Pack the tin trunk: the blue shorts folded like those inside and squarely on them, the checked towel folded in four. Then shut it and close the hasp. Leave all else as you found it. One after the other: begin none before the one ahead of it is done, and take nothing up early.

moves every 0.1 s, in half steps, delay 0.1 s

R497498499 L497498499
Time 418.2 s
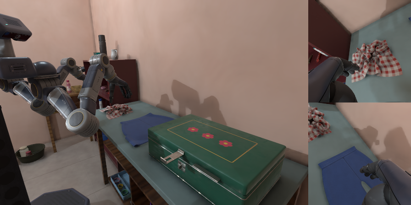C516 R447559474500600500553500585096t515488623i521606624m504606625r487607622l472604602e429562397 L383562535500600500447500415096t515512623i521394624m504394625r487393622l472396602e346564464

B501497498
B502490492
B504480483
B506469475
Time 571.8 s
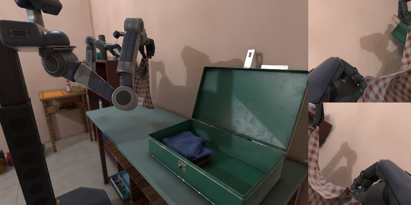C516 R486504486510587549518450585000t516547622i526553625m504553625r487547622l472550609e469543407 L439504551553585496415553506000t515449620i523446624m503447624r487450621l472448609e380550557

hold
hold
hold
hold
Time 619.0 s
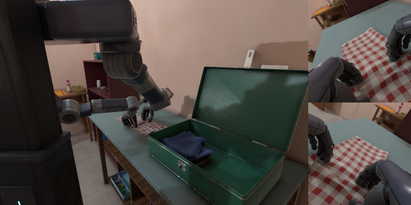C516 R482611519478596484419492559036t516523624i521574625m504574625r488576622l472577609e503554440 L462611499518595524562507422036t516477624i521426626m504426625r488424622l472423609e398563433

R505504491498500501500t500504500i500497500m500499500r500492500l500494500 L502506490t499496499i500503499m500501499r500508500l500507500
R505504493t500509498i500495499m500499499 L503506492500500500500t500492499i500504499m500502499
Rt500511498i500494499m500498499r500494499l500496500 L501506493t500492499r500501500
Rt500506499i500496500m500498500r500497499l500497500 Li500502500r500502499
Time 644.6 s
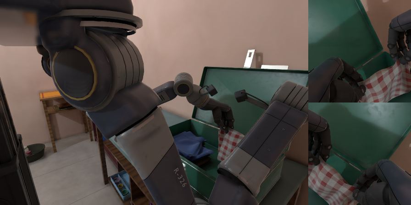C516 R580572368492596526568486572000t517544623i521558626m504556625r488551621l472552609e515571299 L563572392523595480409514460000t518452621i520439626m504443625r488447621l473445609e462565418

R497500499
hold
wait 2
L496498502
R492500497499498498500 L490502498500502500500
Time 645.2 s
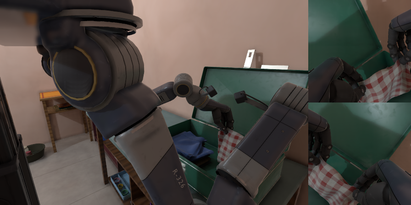C516 R580572368492596526568486572000t517544623i521558626m504556625r488551621l472552609e515571299 L563572392523595480409514460000t518452621i520439626m504443625r488447621l473445609e462565418

R483506493496494495500 L482508491500504500500
R474510488493492495500 L476512487501506502500
R471512487493490495500 L473514486499508503500
R471514487493490495500 L473514486499510503500
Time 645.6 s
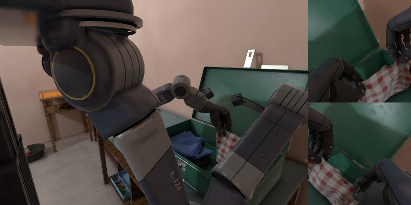C516 R576575366494597522563487577000t517544623i521558626m504556625r488551621l472552609e511573299 L558575390521595479408513464000t518452621i520439626m504443625r488447621l473445609e459568417

R474516488493492495500 L475516485501510502500
R475518490491492495500 L478516486501510502500
R474518488491490495500 L476518487500510504500
R472518489493490495500 L476518487500510504500
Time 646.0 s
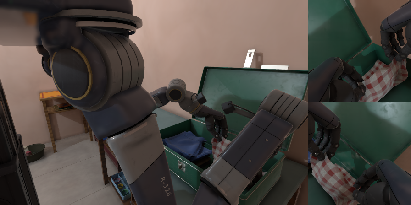C516 R571578363496599516558489581000t517544623i521558626m504556625r488551621l472552609e506575299 L554579387518596478405511471000t518452621i520439626m504443625r488447621l473445609e455570417

R473520491493490495500 L476520487502512504500
R474522493491490495500 L479522488502512504500
R474524493491492495500 L479524488502512504500
R474524493491492495500 L479524488503512505500
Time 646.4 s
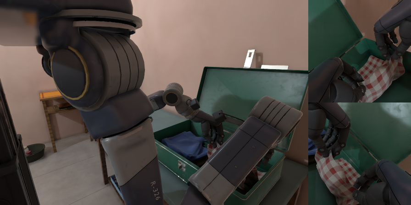C516 R566583361499599510552492585000t517544623i521558626m504556625r488551621l472552609e499578301 L550584384513597478403508479000t518452621i520439626m504443625r488447621l473445609e451572416

R474524493492490497500 L477524489503514505500
R476526492492490497500 L479526488503514505500
R479526493494492496500 L481526489503512505500
R481524494495494498500 L484526490503510505500
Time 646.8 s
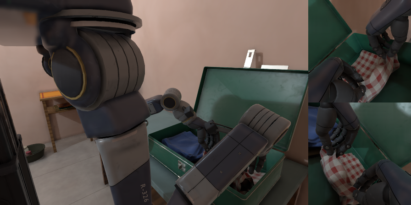C516 R561589359501600504545495589000t517545623i521558626m504556625r488551621l472552609e493580303 L545589381507598479401505489000t518451621i520439626m504443625r488447621l473445609e449574416

R484524494496494500500 L485524492502508504500
R484524494496494500500 L487524491504508503500
R484524494496496500500 L488524493504508503500
R487524495496496500500 L488524493504508503500
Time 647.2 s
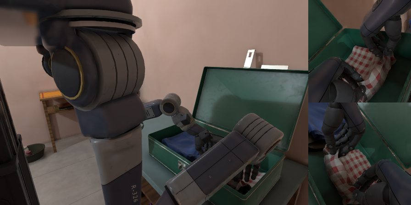C516 R558595357501600501542498591000t517545623i521558626m504556625r488551621l472552609e487581306 L542595379503598481400502496000t518451621i520439626m504443625r488447621l473445609e447575416

R488524495497496499500 L488524495502506504500
R491518495 L491518495501504502500
R495508498
L497500499
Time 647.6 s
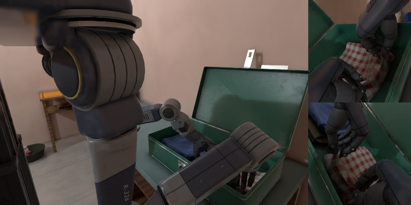C516 R556600356502600500540499592000t517545623i521558626m504556625r488551621l472552609e483582308 L540600378500598482400500500000t518451621i520439626m504443625r488447621l473445609e445575415

hold
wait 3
R499498498 L500498500
hold
hold
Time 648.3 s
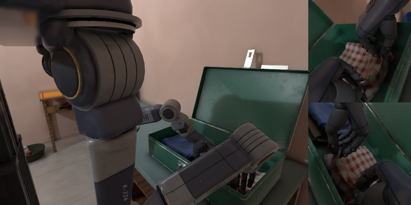C516 R557600356502600500540500592000t517545623i521558626m504556625r488551621l472552609e483582308 L541600378500598482400500500000t518451621i520439626m504443625r488447621l473445609e445575415

hold
hold
R504486505 L505486506499498498500
R513474509502502499500e536494473 L512474512498496496500
R517470512504504500500 L515470513496494497500
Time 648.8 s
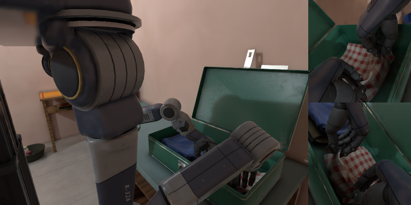C516 R559596357502600501541499591000t517545623i521558626m504556625r488551621l472552609e487581305 L543596380502598481400502498000t518451621i520439626m504443625r488447621l473445609e447575416

R519472511504506500500 L515472513496494497500
R517472512503506501500 L516472514498494496500e518488514
R517470512503506501500 L516470514498494496500
R520470513504504500500 L517470516498494496500
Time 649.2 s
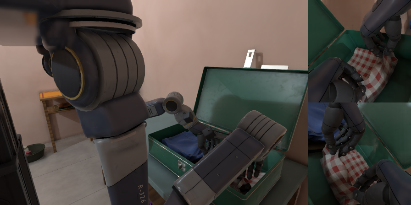C516 R563590360501600503544497590000t517545623i521558626m504556625r488551621l472552609e496579301 L547590383505598480400504493000t518451621i520439626m504443625r488447621l473445609e450572418

R522470514504504500500 L519470515498494496500
R523470515505506502500 L521470516499494498500
R525470515505508502500 L523470515499494498500
R525468515505508502500 L524470517500494496500
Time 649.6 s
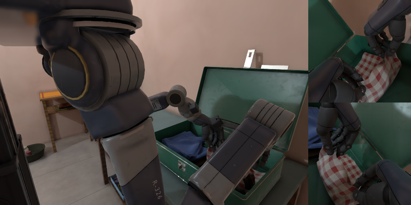C516 R569584363500600507549494587000t517544623i521558626m504556625r488551621l472552609e505576299 L553584386508598479401505488000t518452621i520439626m504443625r488447621l473445609e455569419

R527468514505508502500 L522468518500494496500
R528470515505506502500 L524470517498494496500
R526472516505506502500 L524472517499494498500
R526476516505506502500 L525474519501494497500
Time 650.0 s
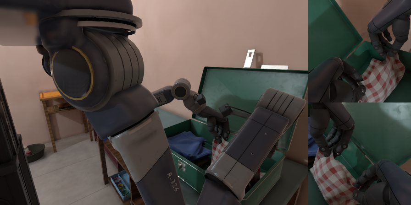C516 R575578366498599510553492585000t517544623i521558626m504556625r488551621l472552609e513572299 L558578389510597479401507484000t518452621i520439626m504443625r488447621l473445609e460566420

R526476516505506502500 L525476519500494496500
R528476515505504502500 L525476519500494496500
R526478516504504500500 L525478519498494496500
R527480518504504500500 L526480521498494496500
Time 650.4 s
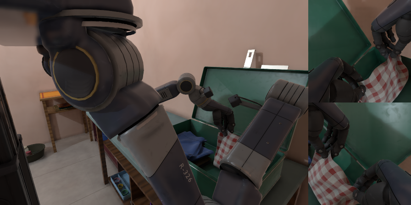C516 R582573371497599514556490582000t517544623i521558626m504556625r488551621l472552609e520568300 L565573394514597479403510479000t518452621i520439626m504443625r488447621l473445609e464562421

R527482518504502500500 L526482521500494496500
R527484518504502500500e528480502 L525484519500496496500
R524488517 L522488518500498496500
R520494514502502499500 L519494515
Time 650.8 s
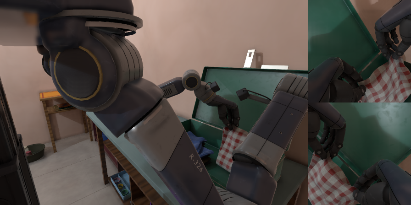C516 R588571374497599516557488581000t517544623i521558626m504556625r488551621l472552609e526564301 L571571398517596480403512477000t518451621i520439626m504443625r488447621l473445609e468559422

R516498514 L516496514501498497500
R515498513503500496500 L516498514
R515498513 L515498513498500496500
R512498512 L512498512
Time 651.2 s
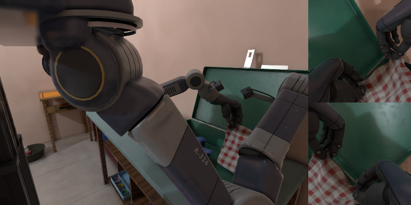C516 R592571378498598518557486581000t517544623i521558626m504556625r488551621l472552609e529562303 L575571401519596479404513476000t518451621i520439626m504443625r488447621l473445609e470557422

R510498511 L510498511501500497500
L505498506
hold
R497498499 L496498500
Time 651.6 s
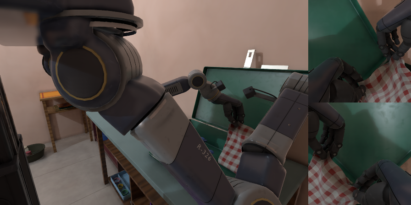C516 R594571379498598518557486581000t517544623i521558626m504556625r488551621l472552609e530562303 L577571402519596480404514476000t518451621i520439626m504443625r488447621l473445609e470556422

hold
hold
hold
hold
